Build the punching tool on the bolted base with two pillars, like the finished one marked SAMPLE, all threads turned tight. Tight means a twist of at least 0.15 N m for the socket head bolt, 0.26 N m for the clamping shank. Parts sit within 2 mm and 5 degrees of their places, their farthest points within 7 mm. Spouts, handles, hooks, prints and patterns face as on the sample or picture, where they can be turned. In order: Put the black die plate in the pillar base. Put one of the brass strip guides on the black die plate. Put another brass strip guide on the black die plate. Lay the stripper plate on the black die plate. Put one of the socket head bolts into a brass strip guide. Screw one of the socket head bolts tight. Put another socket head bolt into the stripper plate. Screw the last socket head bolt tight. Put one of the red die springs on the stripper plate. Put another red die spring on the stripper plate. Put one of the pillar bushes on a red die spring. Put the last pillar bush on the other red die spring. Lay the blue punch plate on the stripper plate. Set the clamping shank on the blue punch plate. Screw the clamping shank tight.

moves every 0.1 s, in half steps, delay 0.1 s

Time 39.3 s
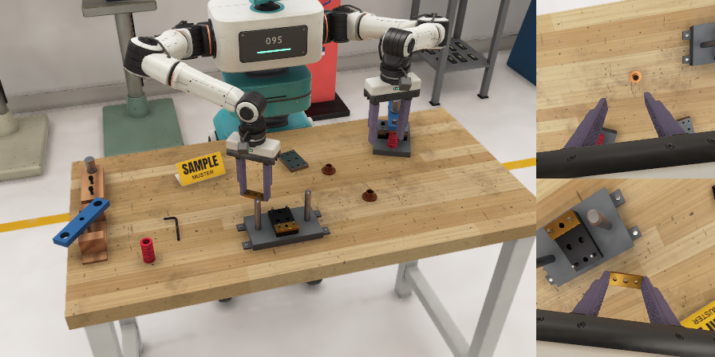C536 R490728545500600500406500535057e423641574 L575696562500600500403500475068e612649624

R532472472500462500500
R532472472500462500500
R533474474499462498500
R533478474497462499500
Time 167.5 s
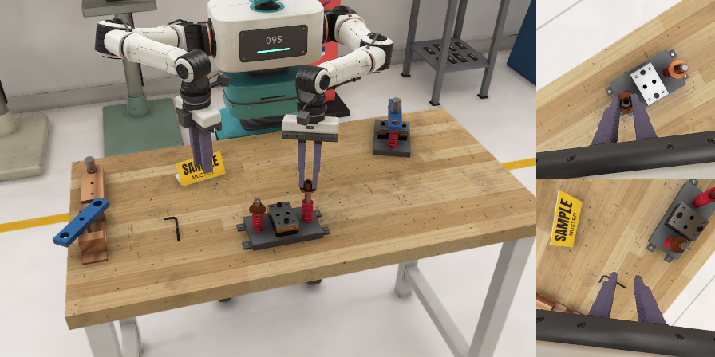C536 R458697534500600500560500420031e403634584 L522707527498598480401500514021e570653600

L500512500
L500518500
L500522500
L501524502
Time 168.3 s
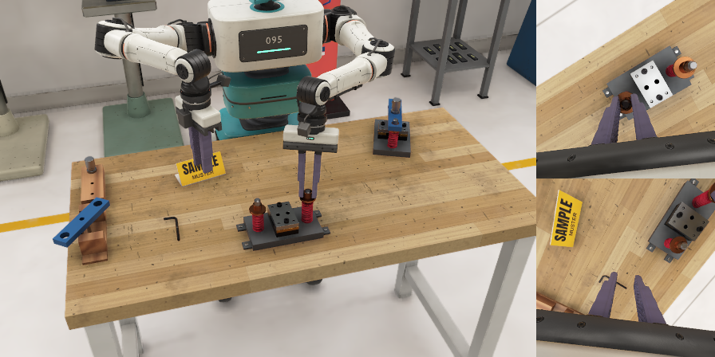C536 R458697534500600500560500420031e403634584 L523715527497598480401500514021e571657600

L501510502
hold
hold
L501500502502500499510
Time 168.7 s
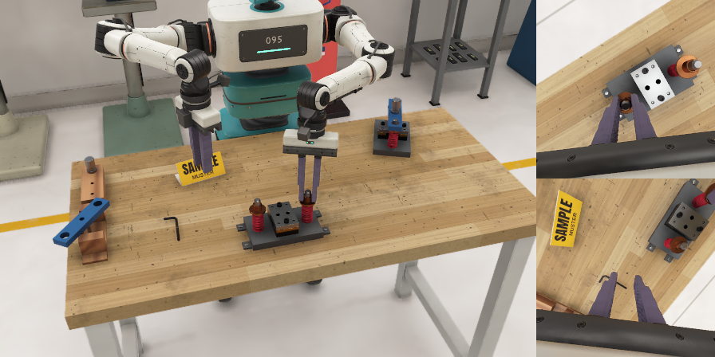C536 R458697534500600500560500420031e403634584 L523718527497598480401500514021e571658600

hold
hold
hold
hold
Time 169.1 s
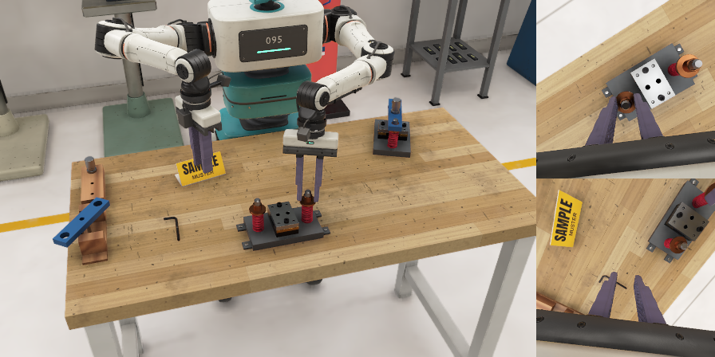C536 R458697534500600500560500420031e403634584 L523718528497598481401500514031e571658600

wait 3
R497500499 L499496498
R492502498500498500529 L500490500
R472506494500494500500 L501476502
R453510490500490500500 L503460505
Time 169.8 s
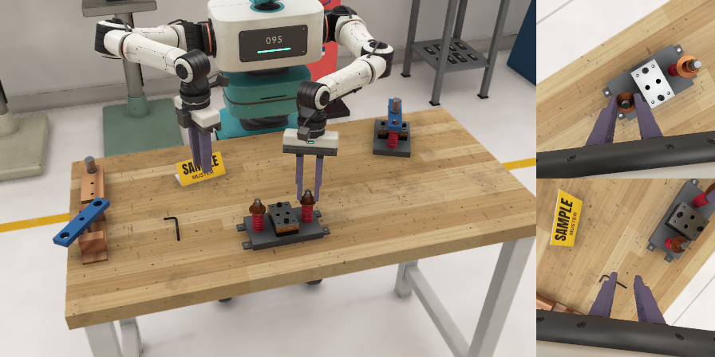C536 R457697534500600500561500420031e402634585 L523717528497598481401500514031e571657600

R430516484500486500500 L512446518502500499500
R411520481500482500500 L524442532504500499500
R399522480500480500500 L543450551509500499500
R395522478500480500500 L556464571513500498500
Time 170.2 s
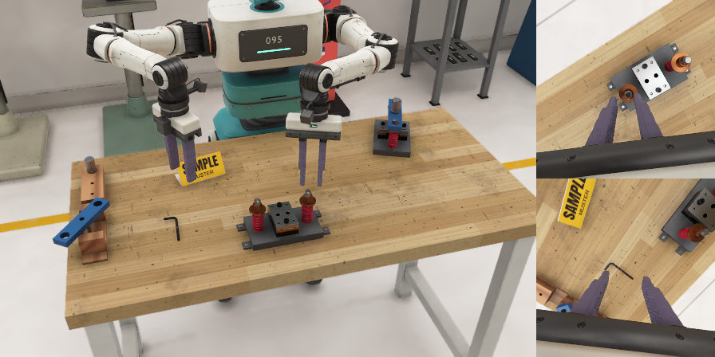C536 R443700531500600500568500427060e395638588 L525706531497598482401500514031e574652601

R392522477498480501500e465518523 L566474583515500497500
R392524477498478501500e470518520 L570480588515500497500
R394522476500478500500e476516518 L568484587515500497500
R394522476500478500500 L562486581513500498500
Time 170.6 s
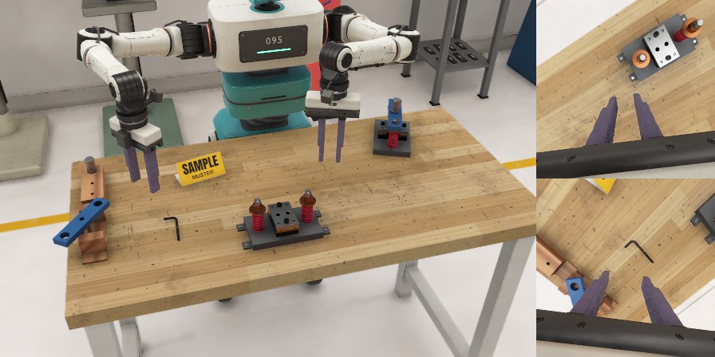C536 R420705526500600500579500439060e386643593 L539700548499600491401500514031e590650607

R392524477499478503500 L550488565513500498500e550486537
R394526476499478503500 L536492548511500498500e534476530
R402528478498480501500 L520496527e519484519
R416532481498482501500 L510498512504500499500e507494507
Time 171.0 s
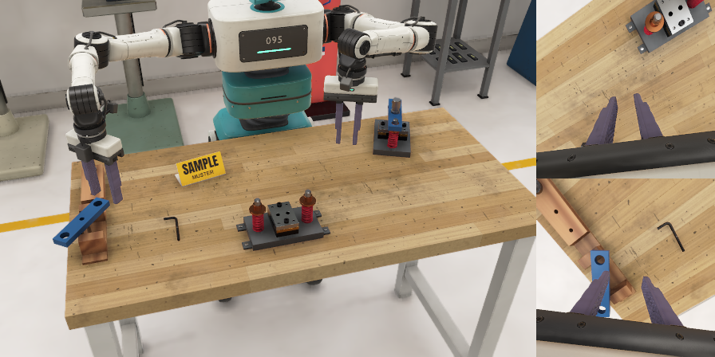C536 R396710521500600501588500452060e384646594 L550697562500600498401500514031e602647615

R441532486498488501500
R465528490498492501500
R484518494
R494510499
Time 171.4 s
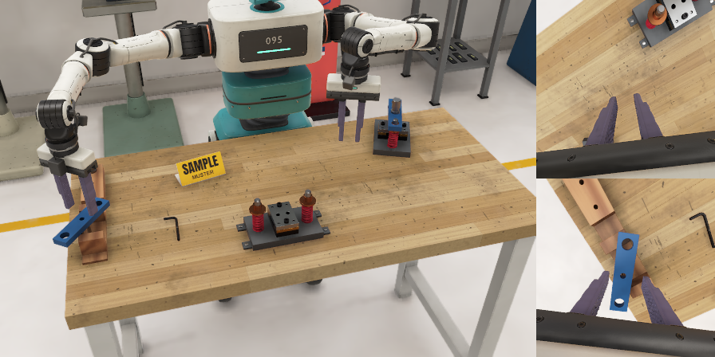C536 R383717518501600500592499461060e384650593 L551696564500600500401500514031e603646616

hold
hold
hold
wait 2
R502500499
